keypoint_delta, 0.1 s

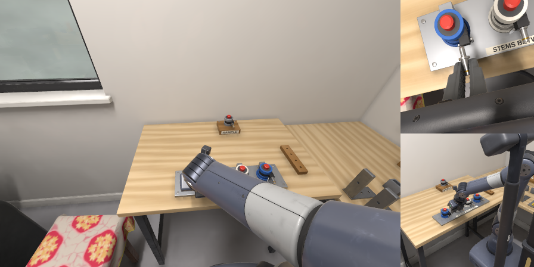R -6 494 337, -5 89 46, 100 0 10, 10. Base. Camera 584, 0 62 79, 100 0 0

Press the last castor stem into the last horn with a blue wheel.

R501501500509501501490501499
